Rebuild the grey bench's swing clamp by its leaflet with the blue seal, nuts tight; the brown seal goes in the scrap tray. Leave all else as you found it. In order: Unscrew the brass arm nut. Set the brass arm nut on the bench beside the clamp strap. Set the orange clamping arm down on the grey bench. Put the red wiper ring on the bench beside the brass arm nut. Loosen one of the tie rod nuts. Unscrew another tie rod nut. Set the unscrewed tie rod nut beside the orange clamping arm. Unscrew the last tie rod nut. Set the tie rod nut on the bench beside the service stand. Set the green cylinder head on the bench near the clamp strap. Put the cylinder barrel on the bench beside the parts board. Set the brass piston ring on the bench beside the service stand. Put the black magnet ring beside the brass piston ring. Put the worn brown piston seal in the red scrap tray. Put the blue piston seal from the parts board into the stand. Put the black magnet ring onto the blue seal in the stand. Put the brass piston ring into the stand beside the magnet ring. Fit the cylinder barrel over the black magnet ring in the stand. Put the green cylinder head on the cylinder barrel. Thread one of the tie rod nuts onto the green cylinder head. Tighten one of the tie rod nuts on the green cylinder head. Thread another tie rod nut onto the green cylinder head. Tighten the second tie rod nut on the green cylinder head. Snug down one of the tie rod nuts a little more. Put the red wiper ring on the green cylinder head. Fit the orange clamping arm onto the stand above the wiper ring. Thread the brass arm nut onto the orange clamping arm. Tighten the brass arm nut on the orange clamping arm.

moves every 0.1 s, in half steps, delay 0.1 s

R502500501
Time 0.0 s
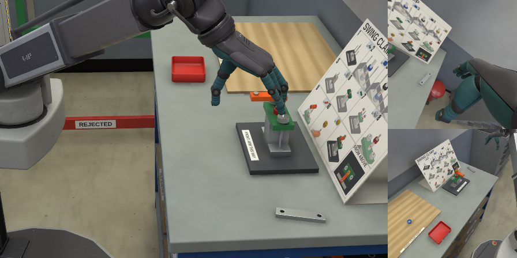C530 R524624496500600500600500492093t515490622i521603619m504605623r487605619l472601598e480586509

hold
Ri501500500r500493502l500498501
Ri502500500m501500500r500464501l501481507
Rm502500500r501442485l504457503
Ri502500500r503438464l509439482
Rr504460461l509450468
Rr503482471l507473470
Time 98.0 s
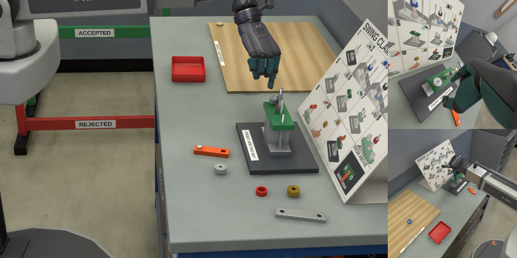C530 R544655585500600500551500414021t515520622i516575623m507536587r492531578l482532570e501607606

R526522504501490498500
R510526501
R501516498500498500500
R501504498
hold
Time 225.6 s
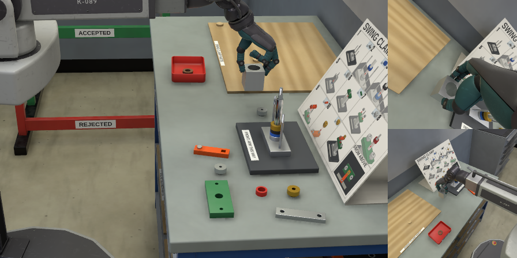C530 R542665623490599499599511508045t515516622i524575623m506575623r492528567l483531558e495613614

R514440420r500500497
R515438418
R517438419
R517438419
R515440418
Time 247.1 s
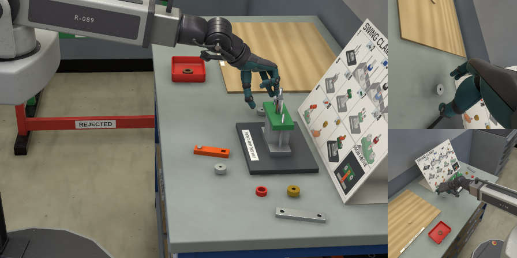C530 R548684617529592474573496568070t515505622i524590623m506590623r491531578l482533570e491633607

Ri499501500
Rt500497500i498504499m499488498
R501500498500498500500t500492500i495509497m498467489
Rt500488500i494512496m499455475
Rt500488500i494510497m501461469
Rm501480479
Rm501493491
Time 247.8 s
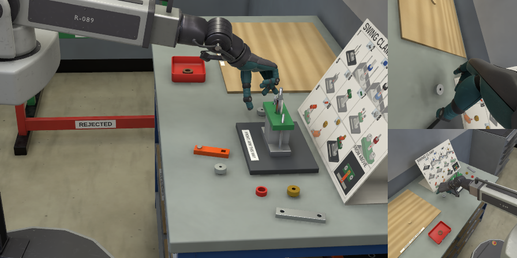C530 R548684617529592475572496569066t515491622i516603619m506540594r491531578l482533570e491633606

Rm501496493
hold
R500504500t500504500i499497501
R500512500t500507500i499494502
R500516500t500510500i499491503
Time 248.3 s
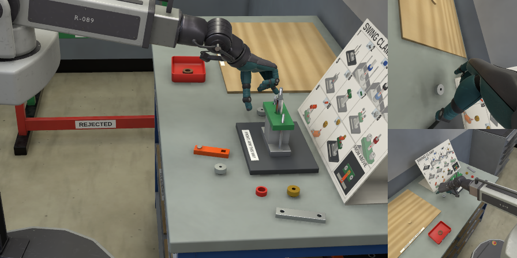C530 R548686617529592475572496569060t515493622i515601619m507536587r491531578l482533570e491634607

R500516500t500510500i500490503
R500512500t500510499i500490502
R500510500t500511500i500489502
R501510498t500510500i500489501
R501514498t500509500i500490501
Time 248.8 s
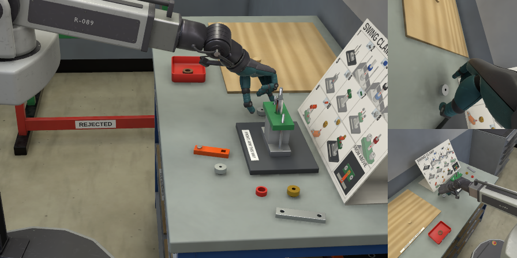C530 R547689617529592475572496569039t515507622i515586623m507536587r491531578l482533570e491637607

R501518498t500506500
R501520498t500505500i500495500
R501516498t500505500i500499500
Rt500505500i500501500
Rt500501500i500499500
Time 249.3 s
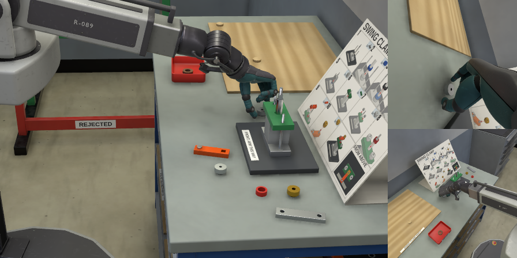C530 R547693617529592474572496569025t515517622i515578623m507536587r491531578l482533570e491640607

Rt501501500i500500499
Rt501501500
Rt500502500i499499500
Rt500505500i500496501
Rt500508500i500492501
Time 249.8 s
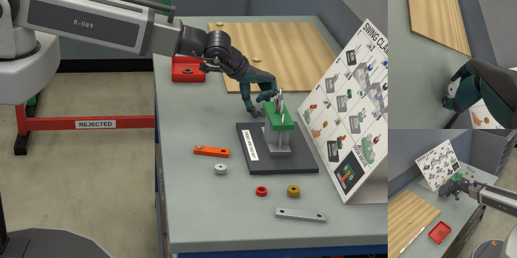C530 R547693617529592475572496569022t515520622i515577623m507536587r491531578l482533570e491640607

Rt500511500i500489500
Rt500511500i500490499
Rt500504500i501492499
Rt500500499i500498500
R501502498t501506497i501493499m500499498r500500498l501499500
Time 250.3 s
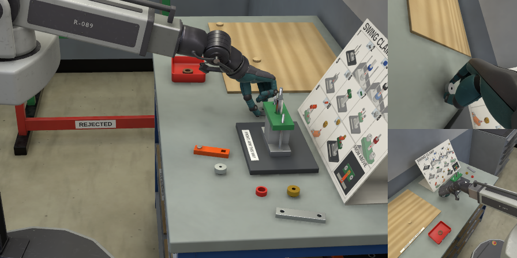C530 R547693617529592475572496569008t515528623i515567623m507536587r491531578l482533570e491640607

Rt502513496i502488498m500498496r500499496l501499497
Rt502516495i502484497m500498496l502499496
Rm500498496r500499496
Rt502516495i502485497m500498496r500499496l502500496
Rm500498496r500499496l501499496
R501494498m500499496r500499496
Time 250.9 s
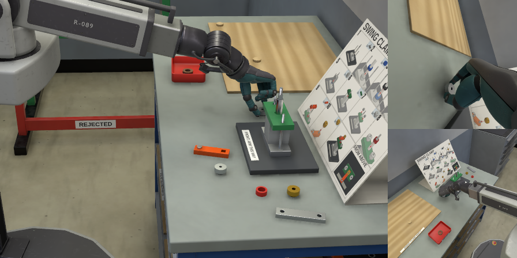C530 R547693617529592475572496569006t515529622i515565623m507534582r492530574l483531565e491640607

R501484498m500499496r500499496l501499496
R500472497m500499496r500499496l501500496
R500456494m500499496r500499496
R502438486m500499496r500499496l500500498
R503424471
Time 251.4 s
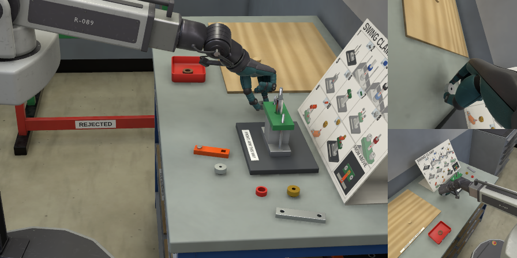C530 R547685617529592475572496569005t515528622i516564623m507532575r492528568l484531559e491632606

R505420454m500500497r500500497l500501499
R506426434
R507432424
R507436421m500501498r500501498
R507440424
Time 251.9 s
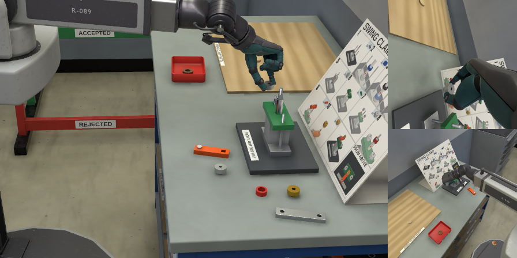C530 R549664601529592475572496569005t515528622i516564623m507532572r492528565l483531557e492615592

R506446431
R505462441
R505488457
R503510471
R503522487
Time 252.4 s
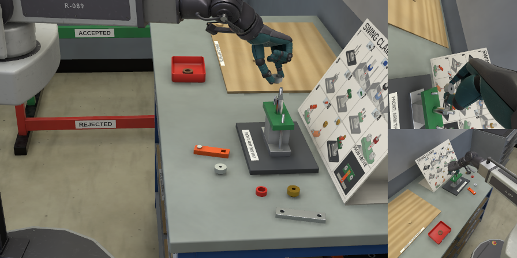C530 R550654586529592475572496569005t515528622i516564623m507533570r492529565l483531557e493609581

R501520496
hold
hold
hold
R500510500
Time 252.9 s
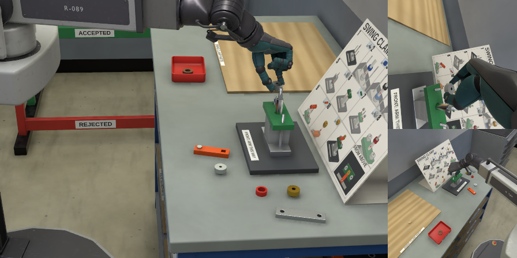C530 R550658584529592475572496569005t515528622i516564623m507533570r492529565l483531557e494612580

R500520500
R500522500
R500518500
R500516500
R501512498
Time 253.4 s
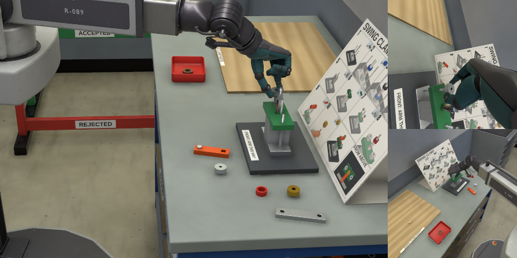C530 R550662585529592475572496569005t515528622i516564623m507533570r492529565l483531557e493615580

R501506498
hold
hold
R501508498499500502500
R503514497
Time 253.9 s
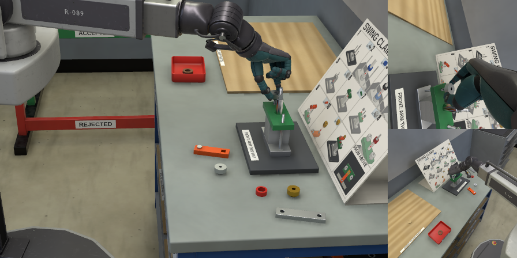C530 R550664585529592475572496569005t515528622i516564623m507533570r492529565l483531557e493617580

R503514497
R501510498502506501500
R502506501502540501500
R506504502499574502500
R506502502497586500500
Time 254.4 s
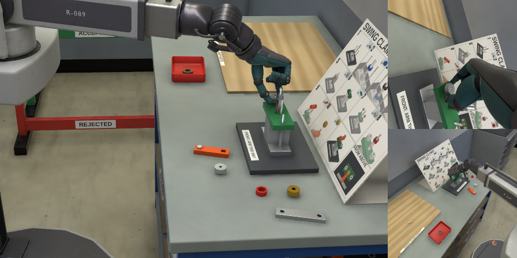C530 R550667584521593469585498552005t514529622i516565623m507533570r492529565l483531557e493619584

R506502502498590499500t504516495r500500498
R507502501498592499500
R508500499498592499500
R507500498498592499500
R507502498497592500500
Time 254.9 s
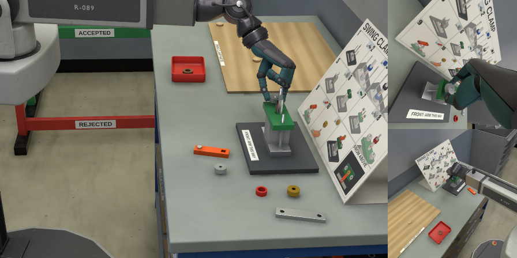C530 R551667584491593464595497469005t515528622i516564623m507533570r492529564l483531557e501619605

R508502497497592500500t504517495
R505500497499586502500
R504498498499554502500
R503496500
R502494501
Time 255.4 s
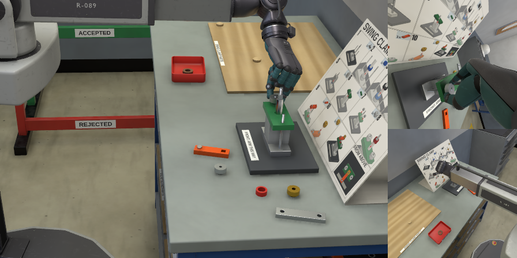C530 R551667584470593477555497417005t515528622i516565623m507533570r492529564l483531557e523619614

R502494501
R502494501
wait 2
Rt502509498i501493499r500500499
Rt499500500i499500500r499500500
Rt500499500i500501500r499500500
R500496503501500498500r500500499
R496498502509502489500t500499500i500501500r501500500
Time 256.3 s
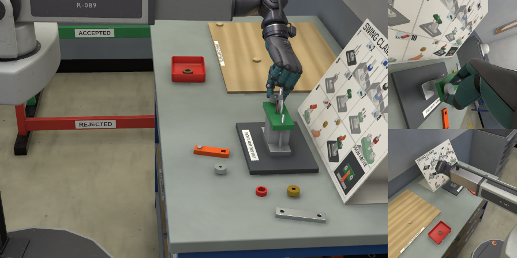C530 R551666584470592476555497417007t515527623i515566623m507533570r492529565l483531557e523618615

R493500502517502477500
R490502502521502473500t500495500i500503500m500500501l500500501
R490504502521502473500t500493500i500506500m500502505r499500504l499501504
R489504504521502473500t500491499i500509499m500502510r499501509l499500506
R489504504519502474500t500490499i500512499m500501506l499500510
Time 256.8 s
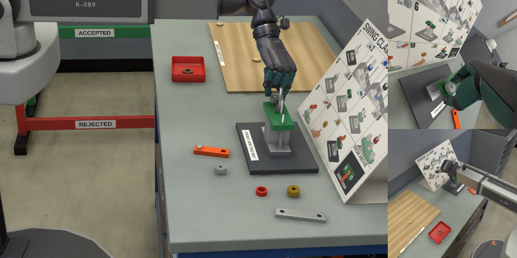C530 R550666585488599490553498415015t515523623i515573623m507533572r493528566l483532558e513616610

R494502500513500485500t500489499i500514498m499502509r499502508l500501507
R498502499t500490500i500512499m499502507r499502505l500501506
Ri500504500m500502507
Ri500499501m500501504r500501502l500500504
hold
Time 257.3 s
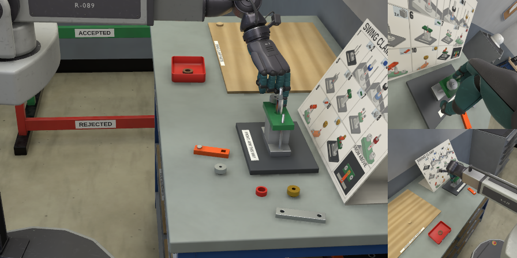C530 R549667587500600500553500415039t515509622i515590622m506536585r491531577l482532568e506616607

Rl500500502
R500500500i500499500
R491502508
R483504514500502500500
R481502507
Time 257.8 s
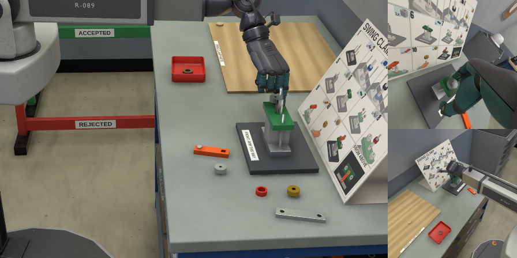C530 R547667588500600500553500415039t515508622i515588622m506536586r491531578l482532570e504617608

R480500499500500500500
R479500500i499493501
R479500506i499492501
R485500514i500491501
R493500520i501491501
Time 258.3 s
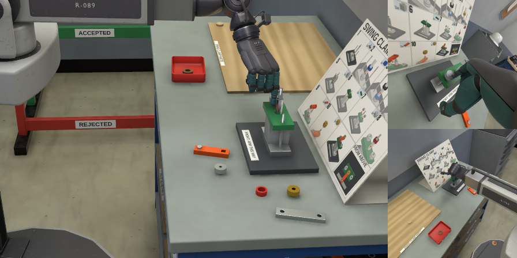C530 R542667589500600500552500415041t515508622i514592622m506536586r491531578l482532570e500617609

R502502523i502492501
R510502522i502493501
R518500518i503495501
R528502516i503498501
R533502507i503503500
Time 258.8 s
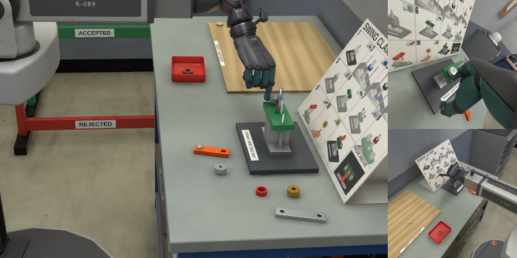C530 R542667594500600500551500414035t515508622i514580623m506536586r491531578l482532570e500617613

R531500498i502505500
R528500489i501507499
R523500483i500509499
R510500477i499508499
R498500475i498504500
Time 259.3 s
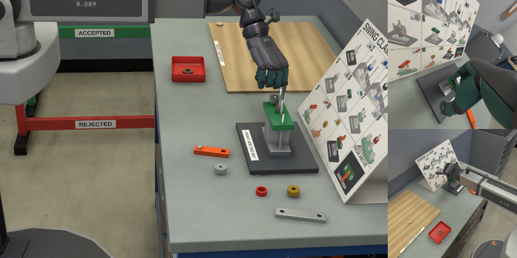C530 R550667593500600500552500415038t515508622i517585623m506536586r491531578l482532570e507617612

R487500478
R478500486
R475500489i498497500
R477500493
R477500502i498492501
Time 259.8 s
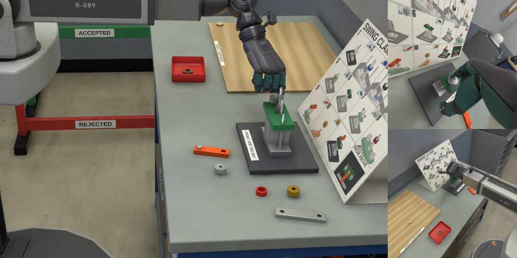C530 R545667588500600500553500415042t515508622i515593622m506536586r491531578l482532570e502617608

R479500506i499492501
R485502514i500491501
R493502520i501491501
R503500521i502493501
R510500522
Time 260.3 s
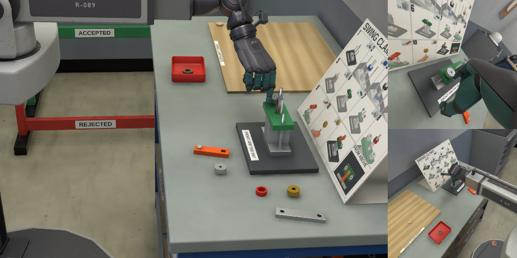C530 R541667591500600500552500415038t515508622i513586622m506536586r491531578l482532570e499617611

R518500518i503497501
R528502516
R532502509i503505500
R531502500i502507500
R526500491i501509499
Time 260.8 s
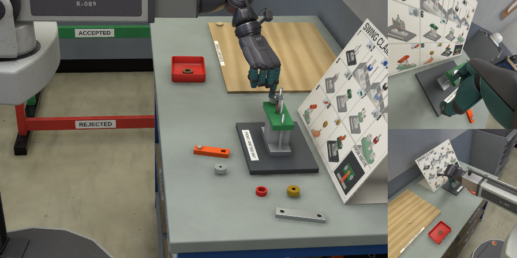C530 R546667595500600500552500415034t515508622i516578623m506536586r491531578l482532570e505617614

R521500481i500511499
R511500475i499509498
R498500475
R486500480i498500500
R479500487i499497500
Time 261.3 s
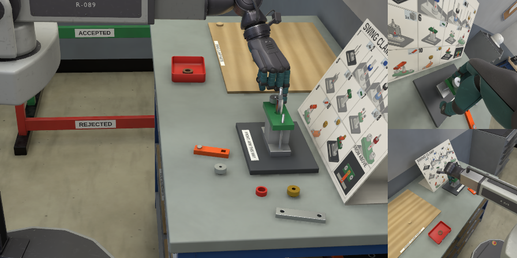C530 R549667590500600500552500415040t515508622i516590622m506536586r491531578l482532570e506617610

R477500490
R477500493i498493501
R477500499i498491501
R479500506i499490501
R485500514i500490501
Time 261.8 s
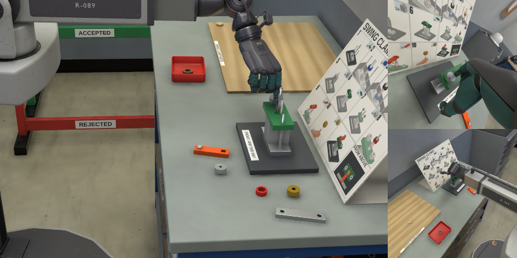C530 R543667588500600500552500415041t515508622i515592622m506536586r491531578l482532570e501617608

R493500520i501492501
R502500523i501493501
R510500522
R518502518i502496501
R528502516i503500501
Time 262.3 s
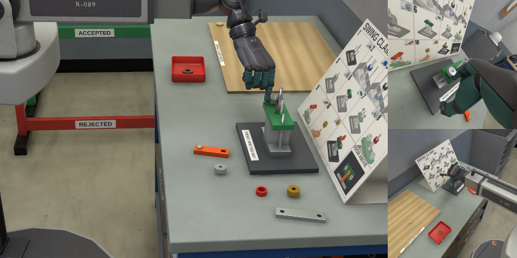C530 R541667593500600500552500414035t515508622i513580623m506536586r491531578l482532570e500617613

R532502509i503504500
R531502500i502507500
R526500491i501509499
R523500483i500511499
R512500476i499510499
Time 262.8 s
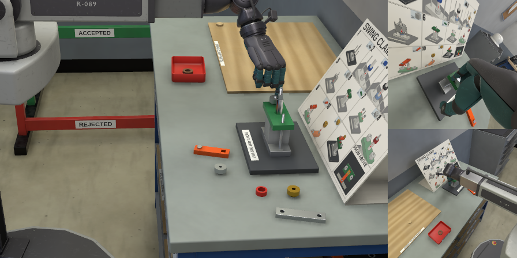C530 R548667595500600500552500415035t515508622i517580623m506536586r491531578l482532570e506617614

R499500473i498508498
R487500478i498501500
R478500486i499498500
R477500490i499496501
R478500495i499494501
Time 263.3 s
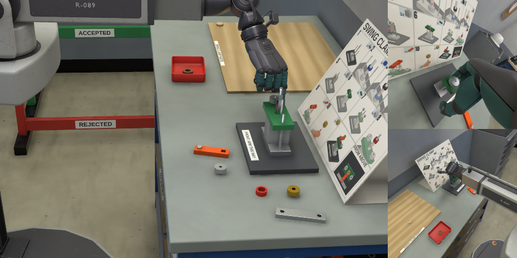C530 R546667589500600500552500415042t515508622i516593622m506536586r491531578l482532570e503617609

R479500500i499492501
R479502506i499491501
R485502514i500490501
R493500520i501491501
R502500523
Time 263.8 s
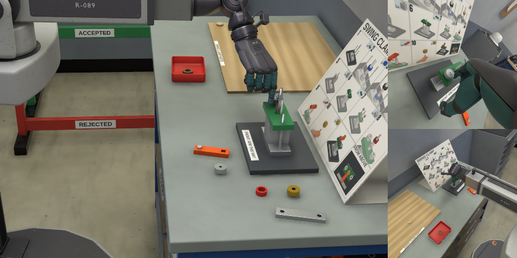C530 R541667590500600500552500415039t515508622i513588622m506536586r491531578l482532570e499617610

R510500522i502494501
R518502518i503496501
R527502518i503499501
R532502509i503504500
R531502500i502506500
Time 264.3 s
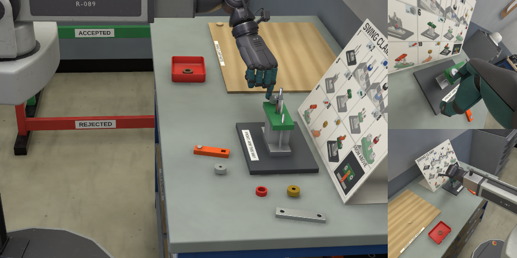C530 R544667595500600500552500415034t515508622i516579623m506536586r491531578l482532570e503617614

R528500489i501509499
R523500483i500510499
R510500477i499509499
R498500475i498504499
R487500478i498500500
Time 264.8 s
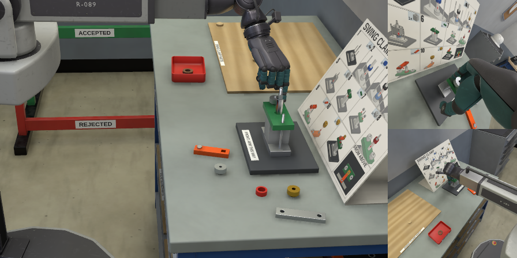C530 R550667591500600500552500415039t515508622i517588623m506536586r491531578l482532570e507617610

R482500484
R493500481i499497500
R507500477i499495501
R510500482i499496501
Ri500499500
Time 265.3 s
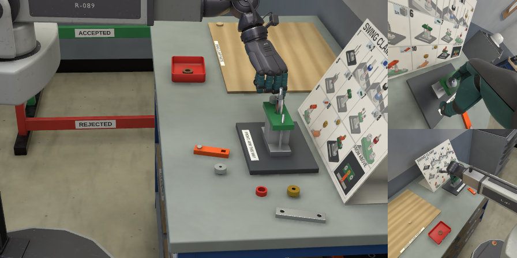C530 R548667587500600500552500415039t515508622i515587622m506536586r491531578l482532570e505617607

hold
hold
R492500512
R486502522
R481502513
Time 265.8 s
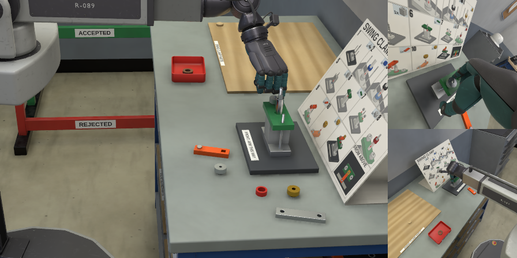C530 R547667588500600500552500415040t515508622i515590622m506536586r491531578l482532570e504617608

R480500502
R479500500i499493501
R479500506i500492501
R485500514i500491501
R493500520i501491501
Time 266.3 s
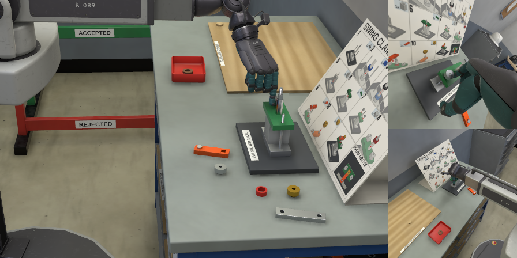C530 R542667589500600500552500415041t515508622i514591622m506536586r491531578l482532570e500617609

R502502523
R510502522i502493501
R518500518i503496501
R528502516
R533502507i503503501
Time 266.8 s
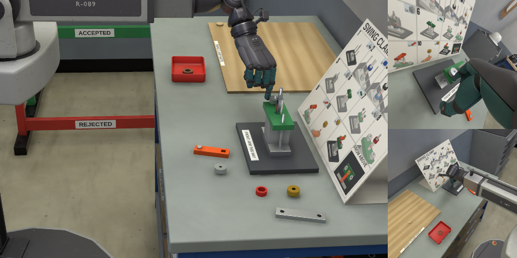C530 R543667594500600500552500414035t515508622i514579623m506536586r491531578l482532570e500617613

R531500498i502505500
R528500489i501507500
R521500481i500508499
R510500477i499507499
R498500475i498503499
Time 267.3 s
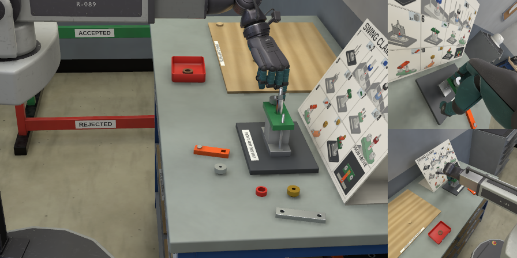C530 R550667593500600500552500415038t515508622i517585623m506536586r491531578l482532570e507617613

R487500478
R482500484
R493500481i498499500
R505500475i498497501
R507500482i499497501
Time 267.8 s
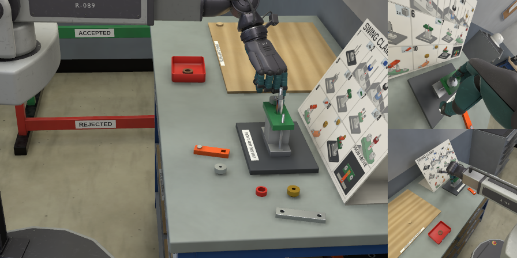C530 R548667587500600500552500415040t515508622i515588622m506536586r491531578l482532570e506617607

Ri500499500
hold
hold
R495500512
R487500521
R482500511
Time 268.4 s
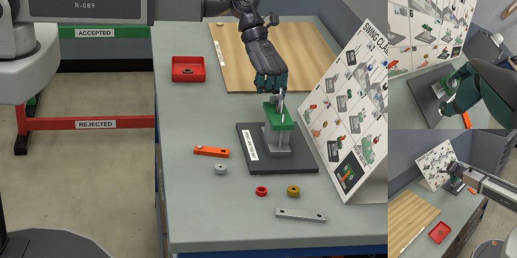C530 R547667588500600500552500415040t515508622i515590622m506536586r491531578l482532570e504617608

R480502502i500496501
R479500503i500494501
R479500506i500493501
R485502514i501492501
R494502519i501491501
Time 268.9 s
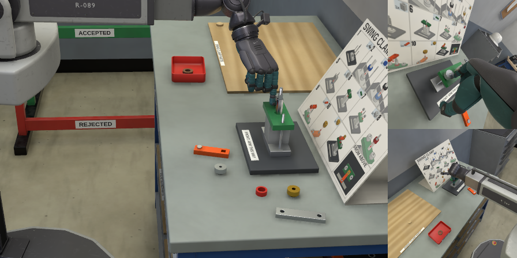C530 R542667590500600500552500415041t515508622i514591622m506536586r491531578l482532570e499617610

R502502523i502491502
R510502522
R520500520i504494501
R530502518i504497501
R532502509i503503500
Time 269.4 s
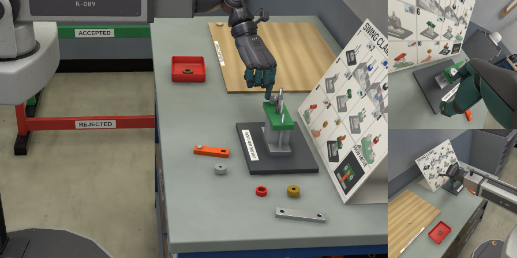C530 R544667595500600500552500414035t515508622i516579623m506536586r491531578l482532570e502617614

R528500498i501505500
R526500488i500507500
R523500483i499507499
R511500478i498507499
R498500475i498503500
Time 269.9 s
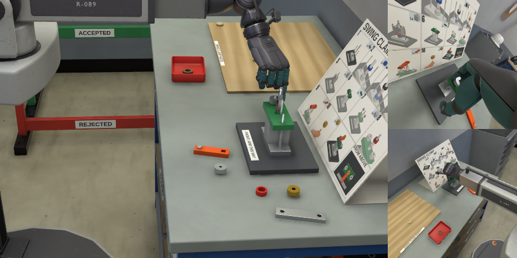C530 R550667593500600500552500415038t515508622i517586623m506536586r491531578l482532570e507617613

R485500477
R478500486
R477500490i499498500
R477500493i498495501
R476500500i499493501
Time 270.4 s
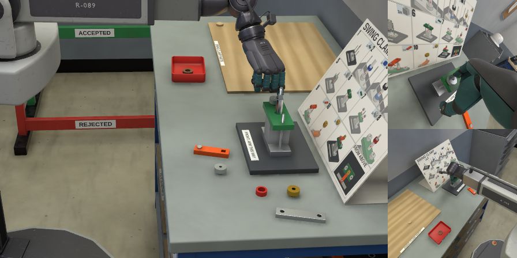C530 R545667588500600500553500415042t515508622i515593622m506536586r491531578l482532570e502617608

R478502505i499491501
R482502500i500490501
R488500495i500490501
R495500493i501497501
Ri500502500
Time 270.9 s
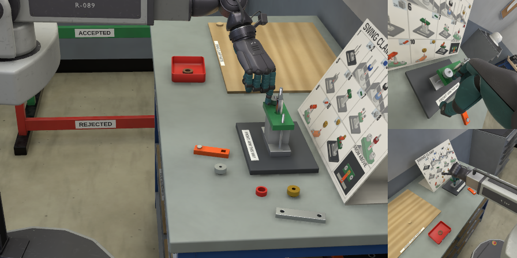C530 R541667588500600500552500415037t515508622i515583623m506536586r491531578l482532570e498617608

Ri500504500
hold
R501498498t500501500i500498500
R501488498t500505500i500493500
R501476498t500508500i500490500
R500458497500498500500t500511500i500493500
